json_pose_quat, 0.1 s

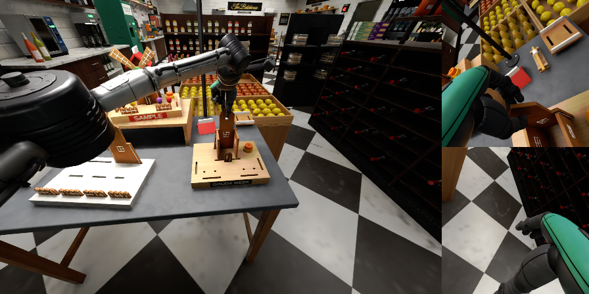R 279 -487 293, 1 0 -100, 78 -62 1, 96, tips 15 -12 123, 21 106 124, 4 106 125, -13 107 122, -28 104 102. L 662 -71 211, 3 0 -100, -99 -11 -3, 19, tips 15 -30 125, 23 -63 126, 7 -64 126, -10 -40 66, -22 -40 59. Base. Head -4 30. Camera 163 -7 450, 77 -7 -63, -8 -100 1
{"right": {"position": [0.279, -0.487, 0.293], "rotation": [0.002, 0.901, 0.434, 0.002], "gripper": 0.096, "thumb": [0.015, -0.012, 0.123], "index": [0.021, 0.106, 0.124], "middle": [0.004, 0.106, 0.125], "ring": [-0.013, 0.107, 0.122], "little": [-0.028, 0.104, 0.102]}, "left": {"position": [0.662, -0.071, 0.211], "rotation": [0.010, -0.747, 0.665, -0.008], "gripper": 0.019, "thumb": [0.015, -0.030, 0.125], "index": [0.023, -0.063, 0.126], "middle": [0.007, -0.064, 0.126], "ring": [-0.010, -0.040, 0.066], "little": [-0.022, -0.040, 0.059]}, "base": [0.000, 0.000, 0.000], "head": [-0.078, 0.517]}

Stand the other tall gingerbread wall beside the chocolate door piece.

{"right": {"position": [0.278, -0.487, 0.293]}, "left": {"position": [0.662, -0.068, 0.238], "gripper": 0.033, "thumb": [0.015, -0.023, 0.125], "index": [0.023, -0.071, 0.126], "middle": [0.007, -0.071, 0.126], "little": [-0.021, -0.040, 0.059]}}
